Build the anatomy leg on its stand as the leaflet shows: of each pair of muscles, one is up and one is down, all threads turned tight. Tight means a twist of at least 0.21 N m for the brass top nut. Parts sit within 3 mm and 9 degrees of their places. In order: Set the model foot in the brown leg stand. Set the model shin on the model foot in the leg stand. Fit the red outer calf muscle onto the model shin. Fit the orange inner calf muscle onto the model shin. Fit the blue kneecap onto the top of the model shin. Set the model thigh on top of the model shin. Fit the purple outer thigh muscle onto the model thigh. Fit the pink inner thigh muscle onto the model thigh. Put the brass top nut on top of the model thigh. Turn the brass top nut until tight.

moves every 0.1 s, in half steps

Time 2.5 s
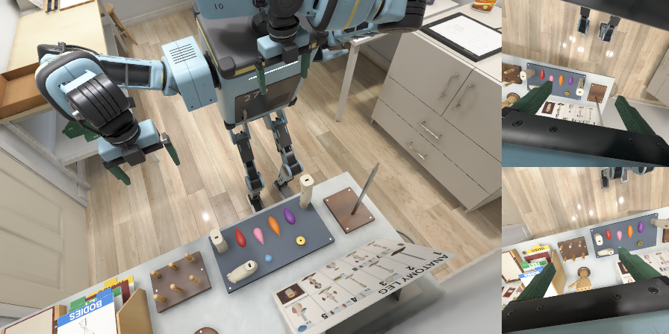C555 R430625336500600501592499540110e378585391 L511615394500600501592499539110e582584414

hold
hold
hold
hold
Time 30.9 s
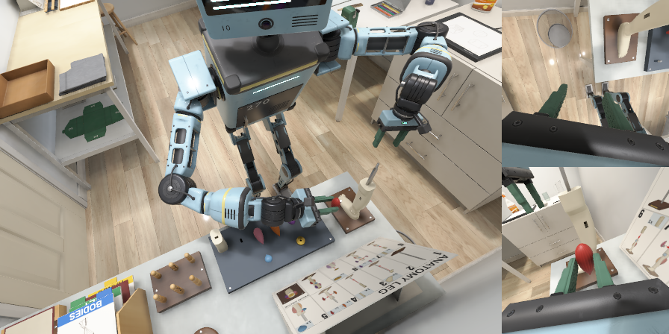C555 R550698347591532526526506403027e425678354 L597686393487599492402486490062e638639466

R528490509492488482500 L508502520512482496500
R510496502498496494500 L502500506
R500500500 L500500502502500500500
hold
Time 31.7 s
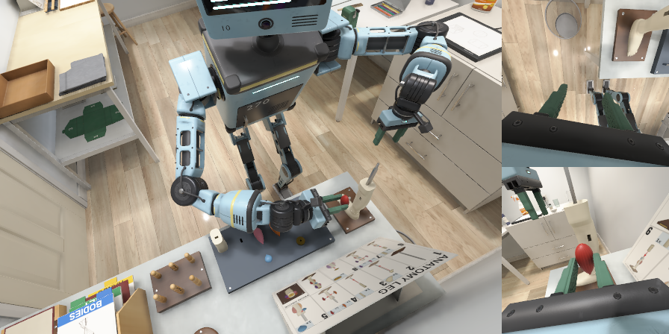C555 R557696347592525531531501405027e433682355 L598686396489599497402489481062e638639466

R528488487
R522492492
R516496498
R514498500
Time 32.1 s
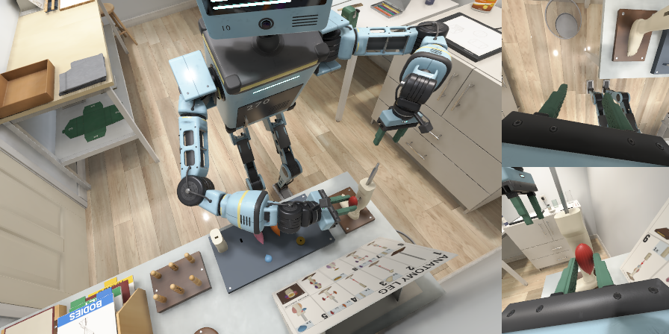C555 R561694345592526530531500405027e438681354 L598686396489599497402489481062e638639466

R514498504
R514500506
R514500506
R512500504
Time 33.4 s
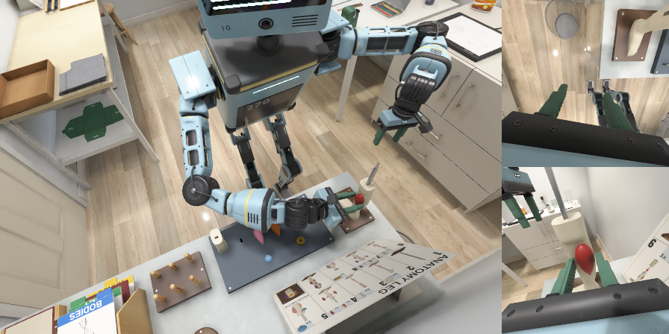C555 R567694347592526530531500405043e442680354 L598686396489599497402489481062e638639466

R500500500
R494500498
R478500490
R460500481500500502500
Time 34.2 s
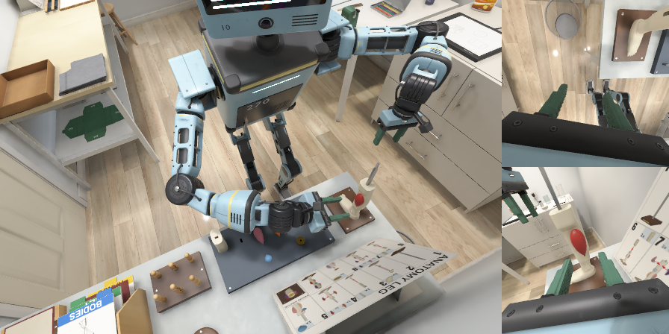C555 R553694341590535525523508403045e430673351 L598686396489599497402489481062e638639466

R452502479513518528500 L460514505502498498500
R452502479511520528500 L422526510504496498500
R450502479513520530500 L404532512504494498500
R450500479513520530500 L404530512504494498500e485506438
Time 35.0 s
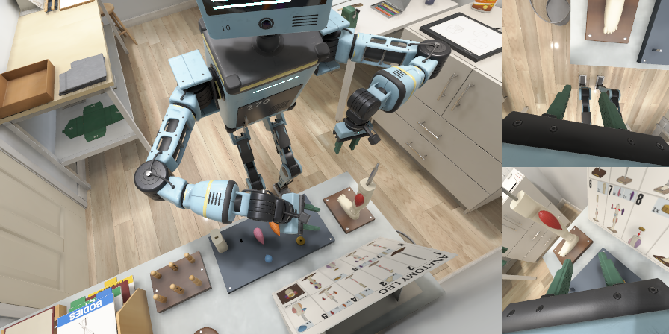C555 R532695332572568510486530406045e417651347 L563698398493600502404493474049e630643440

R450500481513520530500 L407530474504494500500e442520405
R450502483511520530500 L411530466504494500500e438518411
R448500483511520528500 L415530456504494498500
R446500483513520528500 L421528446502494498500
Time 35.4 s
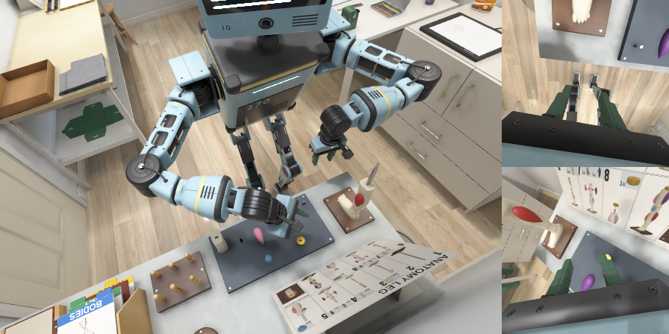C555 R522695328559580508467532411045e415644347 L546704392493600505405495469049e616647420

R448500483513520530500 L427528437502496498500
R450498483513518530500 L435528429504494500500
R450498483513518528500 L444526423504494500500
R448498483513520528500 L450524415502494500500
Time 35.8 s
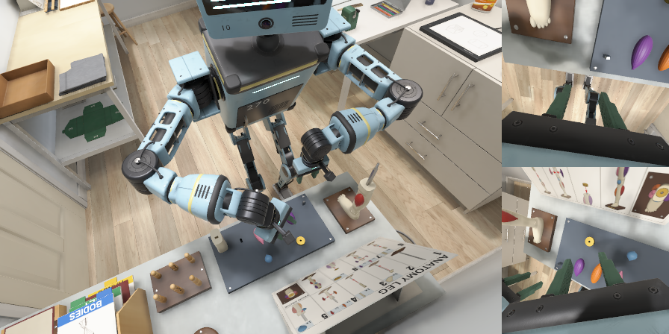C555 R509695324539592509445531422045e415640347 L529710375495600508407498465049e600651407

R446498485513520530500e508474498 L454524413502494498500
R448498485513518530500e510476498 L458524411502494498500
R448496485511518530500e512478498 L460524409502496498500
R446496485511520530500 L462522415502496500500
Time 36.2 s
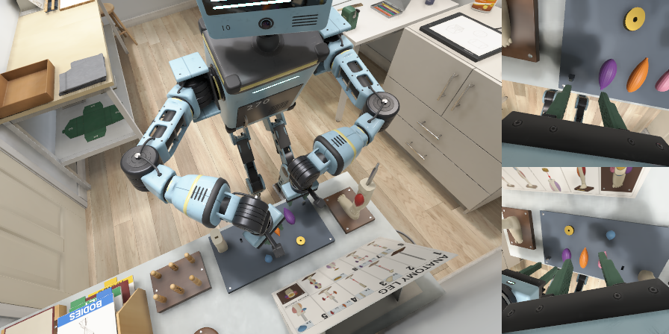C555 R497695320519597514429524434045e417635346 L519716356496599511408500461049e581654398

R448496485513520528500 L477512448
R448498485513520528500
R450494487513520530500 L504498496
R448494487513518530500
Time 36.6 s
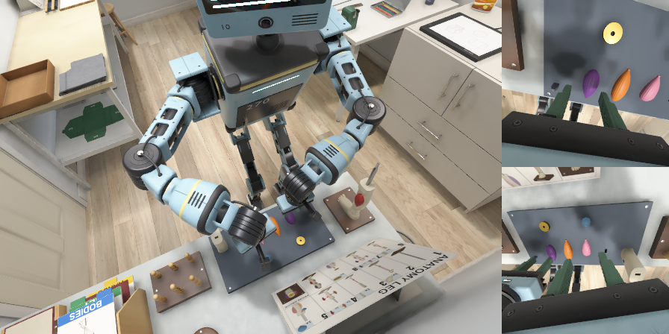C555 R487694317503598520417514446045e420633346 L516718350495599511408500460049e574654396

R448494487513518530500
R450494487511518526500
R470496491506512516500
R490500498502504506500
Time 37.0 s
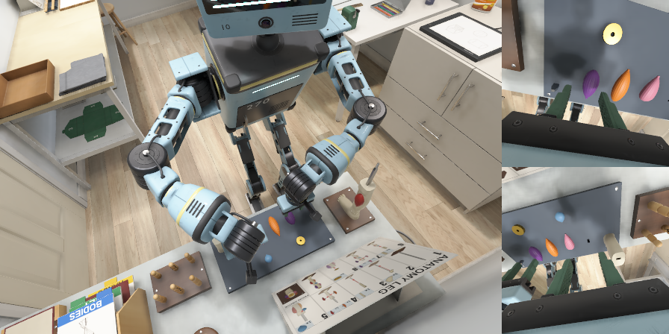C555 R477693314487594530409500459045e423632345 L516717350495599511408500460049e574654396

R500500500
hold
hold
B500495500
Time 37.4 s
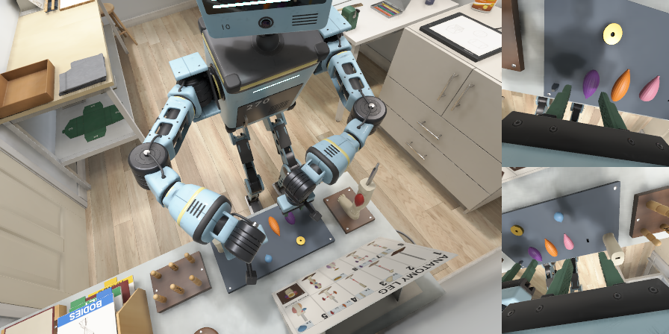C555 R476692314486594530409500459045e423632345 L516717350495599511408500460049e574654396

B500488500
R496502498500500500500 B500479500
B500473500
B500471500
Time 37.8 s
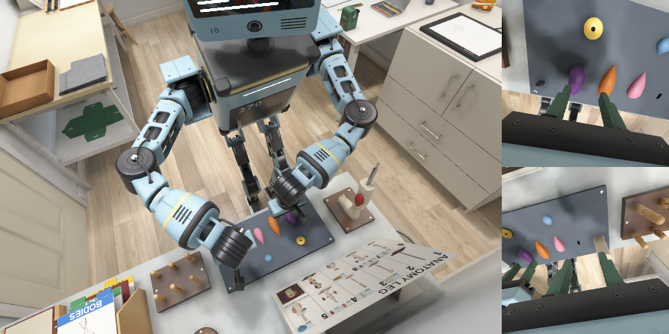C555 R468693310486594530409499459045e416632342 L507717346495599511408500460049e567654393

R500500500 B500472501
B501475501
B501482500
B500491500
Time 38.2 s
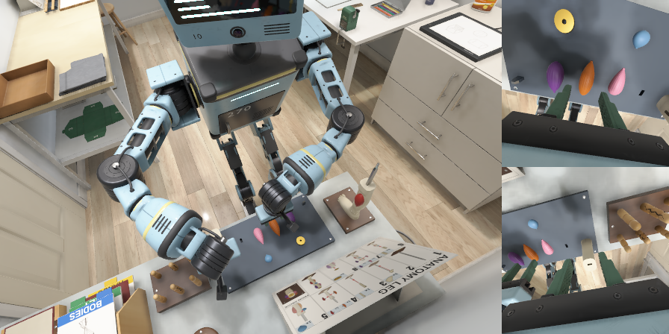C555 R459693306486594530409500459045e407632338 L498718342495599511408500460049e557654389

hold
hold
hold
hold
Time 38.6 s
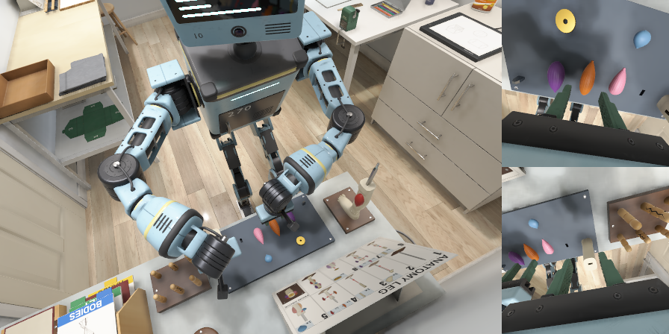C555 R460692307486594530409499459045e406632337 L499717342495599511409500460049e557654389

hold
hold
hold
L500522500
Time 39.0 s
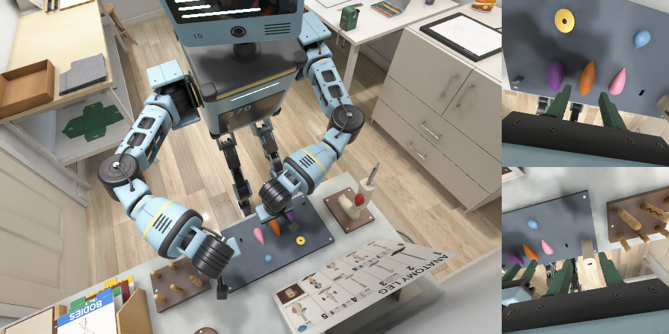C555 R459692307486594530409499459045e406632337 L499718342495599511409500460049e557654389

L498544500
L498546500
L500536500
L500524500
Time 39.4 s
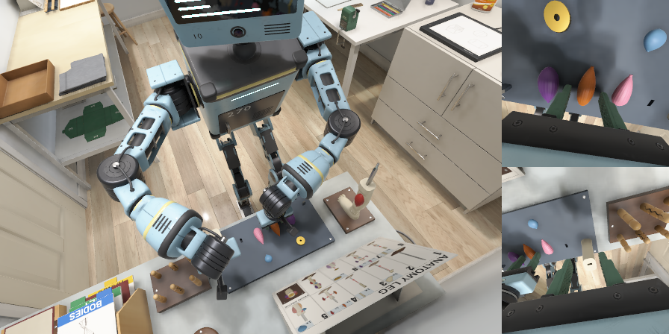C555 R459693307486594530409499459045e406632337 L499727342495599511409500459049e555659390

L500514500500500498460
L500506500500500498460
L500504500500500500460
L500502500500500500472
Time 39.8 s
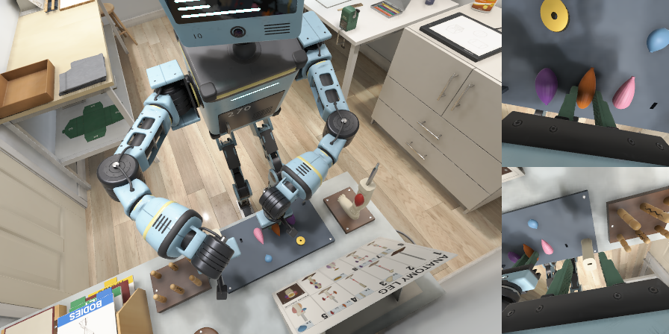C555 R459692307486594530409499459045e406632337 L498728342496599511409500460027e554660390

hold
hold
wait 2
L500484500
L500464502
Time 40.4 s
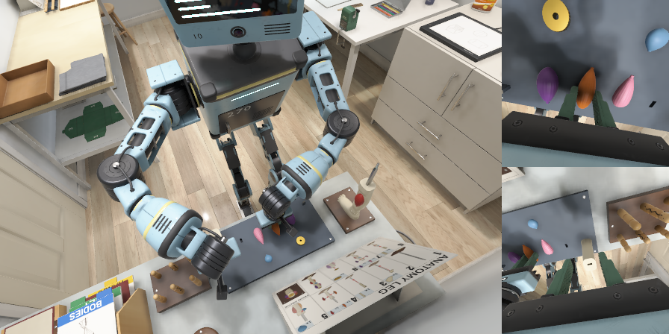C555 R459693307486594530409499459045e406632337 L498726342496599511409501460027e554659389

L494450514
L485448532
L479450550
L475456558
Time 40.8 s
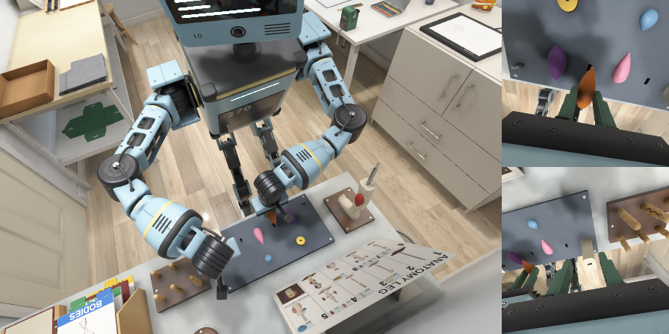C555 R459693307486594530409499459045e406632337 L495715350496599510409500460027e558654389

L483474540
hold
L500500500
hold
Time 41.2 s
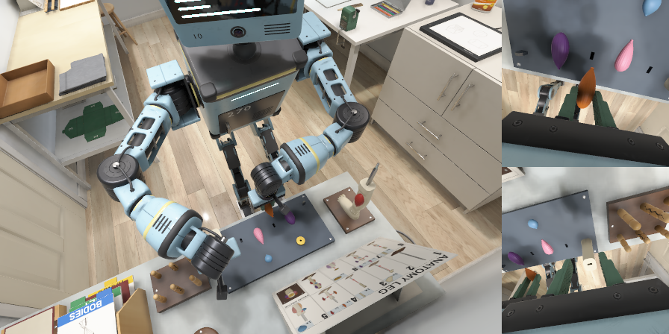C555 R459693307486594530409499459045e406632337 L494713353496599511409501460027e560653389

hold
B500505500
B500512500
B499520500
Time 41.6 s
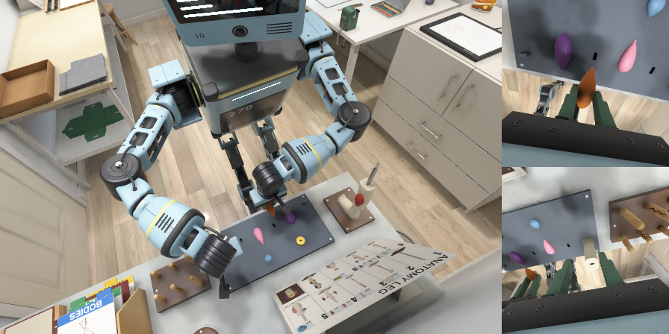C555 R461693307486594530409500459045e408632338 L495713354496599511408501460027e562653390

B499526501
B499530501
B500530501
B500528500
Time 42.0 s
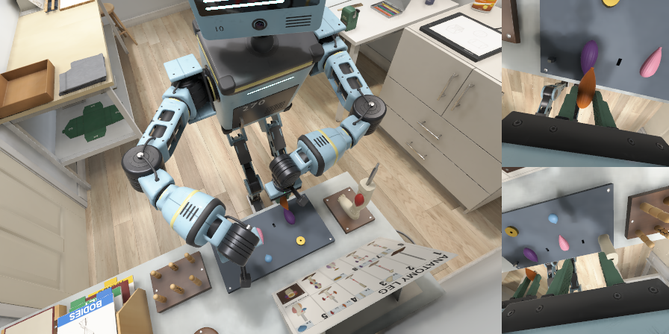C555 R474692313486594530409499459045e420632343 L509713360496599511409501459027e573653396

B500522500
B499515500
L496500500 B499507500
hold
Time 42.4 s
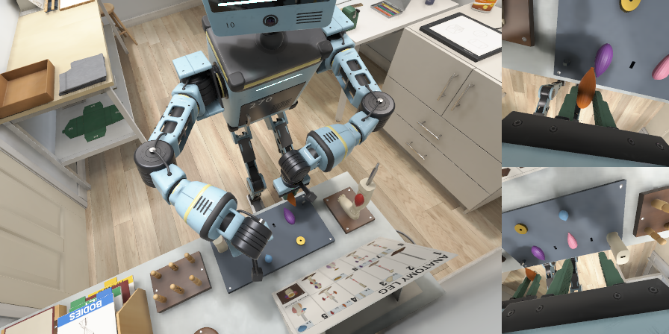C555 R480692316486594530409499459045e426632346 L514713363496599511409500459027e580653399

hold
hold
hold
hold
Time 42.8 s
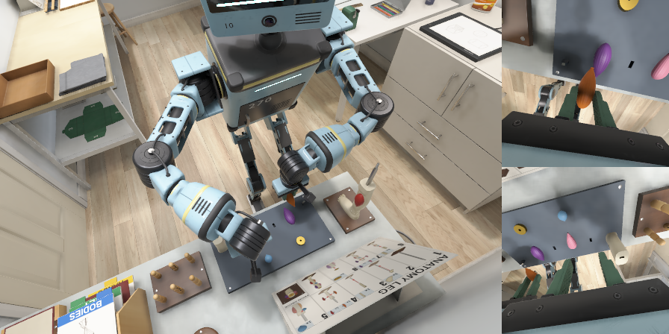C555 R479693316486594530409499459045e426632346 L513713362496599511409501459027e579653399

hold
hold
R516532496 L524496522496514506500
R534564493 L549492547492526514500
R542578493 L561492557490530518500
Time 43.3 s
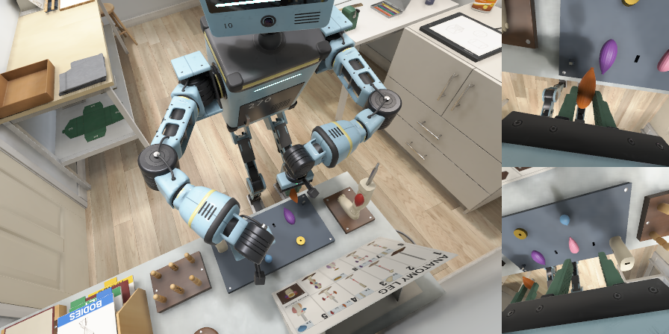C555 R482699315486594530409500459045e430635345 L518712367492599508405495468027e589653402

R542576491 L559492559490532516500
R538576491 L555490557490532514500
R536570493 L555490557492532516500
R522544496 L557490553490530516500
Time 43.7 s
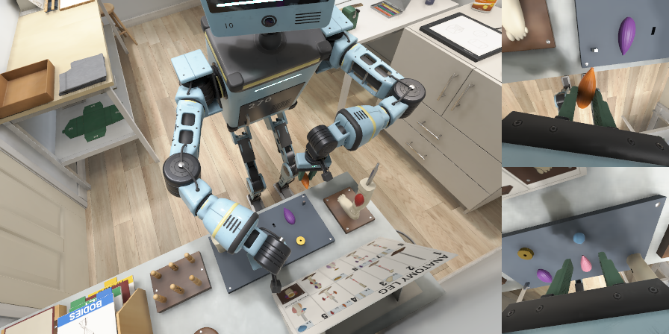C555 R490714313486594531409500459045e442645345 L529710378483598503402483490027e609654414

R508514498 L559490547488528516500
R500500498 L557488537486528516500
L555488527482526518500
L556486517480524520500
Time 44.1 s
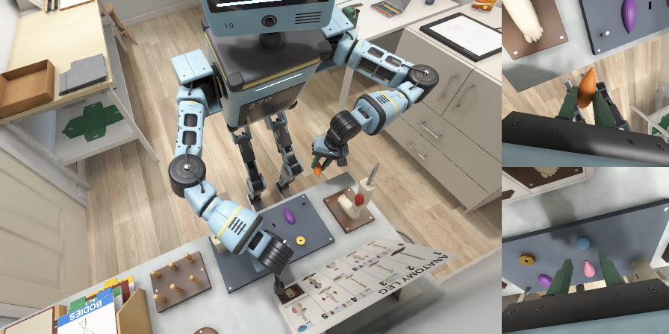C555 R492718313486594530409500459045e443646345 L543707388469595496406470516027e625655432

L556486509478522520500
L554484499476520520500
L550484489476516520500e532494577
L546486481474516519500
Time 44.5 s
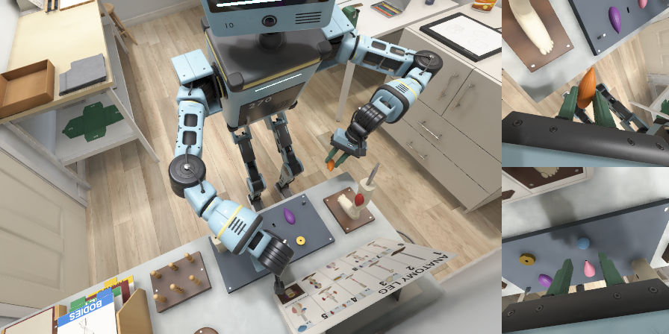C555 R492717313486594530409500459045e443646345 L555704388454588486415461535027e634655451

L544490479474516517500
L538494477472514517500
L537494475470512517500
L533496473470512517500
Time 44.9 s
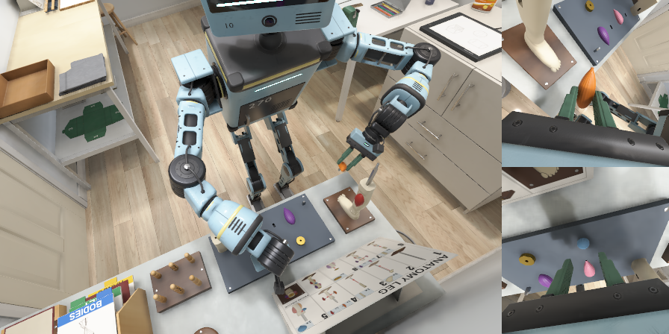C555 R492717313486594530409500459045e443646345 L563702383440576474425459552027e637657463

L531498471470514517500
L527500471470514517500
L525502470470512515500
L525504470470512515500
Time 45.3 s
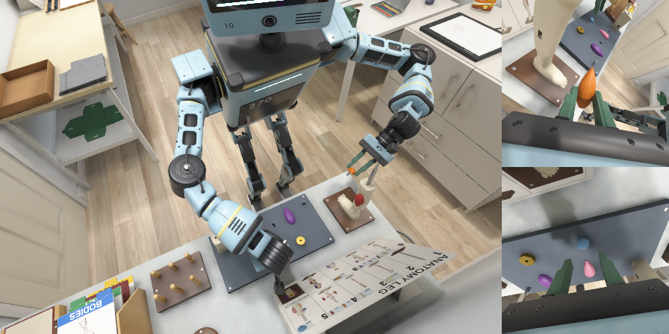C555 R492717313486594530409500459045e443646345 L569702377429560465436464568027e637661468

L523504468470512515500
L523504468468512515500
L521504468468512515500
L521504468468512515500
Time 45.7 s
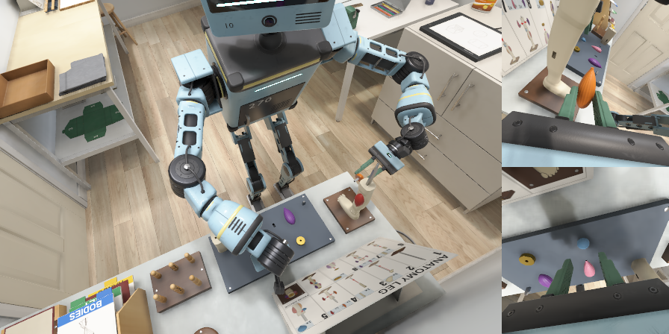C555 R492717313486594530409500459045e443646345 L575703370419542459446475581027e634670467

L521504468470512515500
L521504470470512515500
L521504470468510515500
L521504470468510515500
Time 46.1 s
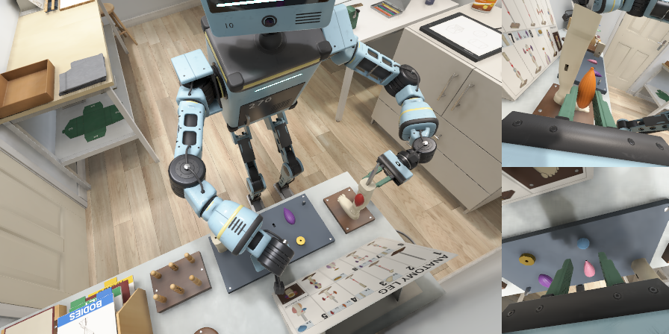C555 R492717313486594530409500459045e443646345 L579703363412522459456489589027e629680462

L521504472472510515500
L512504484482508510500
L502502494
hold
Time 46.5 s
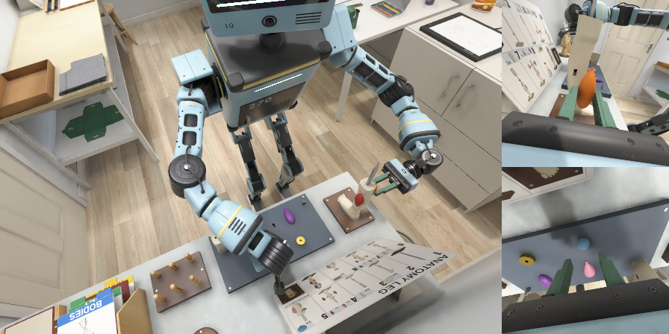C555 R492718313486594530409500459045e443646345 L582704360408510461461499592027e624685456

hold
R500522500 L496494486
R500542500 L495488470500498500500
R500546500 L493488466
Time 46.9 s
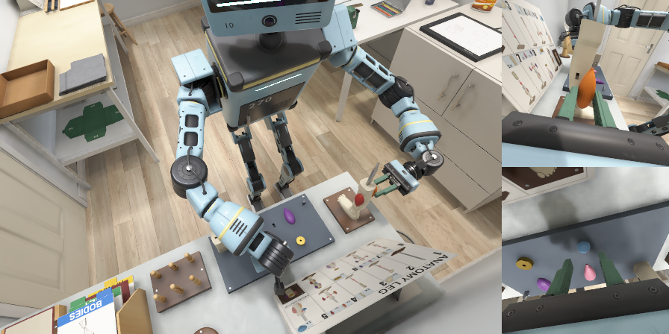C555 R492722313486594530409500459045e444648345 L581703357408510461461499592027e623684453

R500536500 L491490472
R500524500 L490492480
R500514500500500498460 L490496486
R500506500500500498460 L490498490
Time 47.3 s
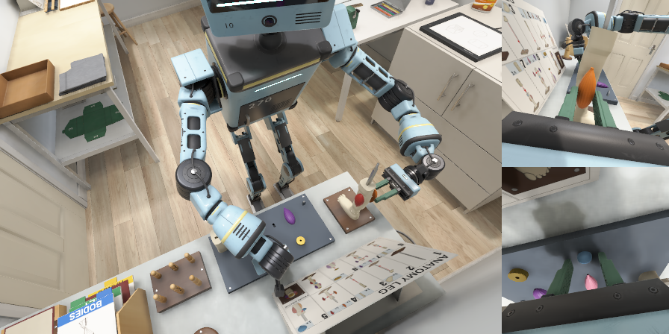C555 R492728313486594530409500459039e445651345 L579701352409510461460499592027e621684449

R500502500500500500461 L488498492
L486500494e502494496
L486500494e500496496
L488500496
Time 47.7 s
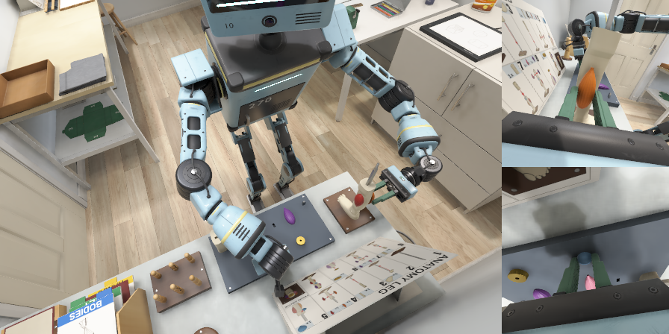C555 R492728313486594530409500459023e445652345 L577701350409510461460499592027e621684448

L488500496
L490500496
L494500496
L496500498
